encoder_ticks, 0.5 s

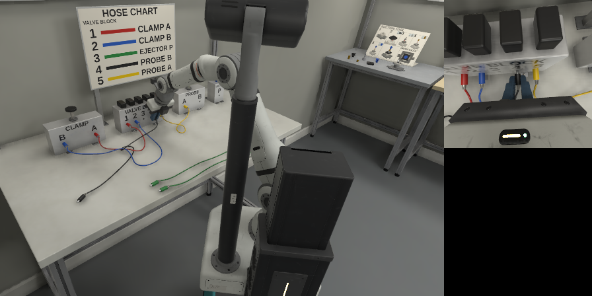R joints -49 31 88 0 30 -1, 518 523 908, 34 39 -86, 76 -66 0, 11. Torso joints 353. Base. Camera -629 168 1513, 84 3 -54, 8 -99 7
1493,2401,3051,2051,2387,2042,11,353,0,0,2048

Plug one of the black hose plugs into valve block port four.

1493,2435,2997,2050,2407,2044,0,353,0,0,2048
